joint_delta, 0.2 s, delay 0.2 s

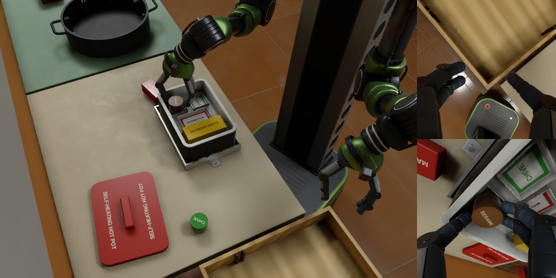R joints -13 -14 128 -37 -88 -106, 439 -204 83, 27 9 -96, -44 90 -4, 40, tips 0 -29 145, 12 29 147, -12 28 147. L joints 31 -4 133 45 -105 95, 453 345 168, 39 16 -91, 40 -92 1, 61, tips 0 39 146, 12 -38 147, -12 -39 147. Torso joints 618. Base. Camera 983 417 947, -46 -41 -79, -67 74 0

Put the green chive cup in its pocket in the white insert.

R503522550500444461505t500497500i500503500m500503500 L322552405457600545501t500500500i500499500m500499500 B500500500
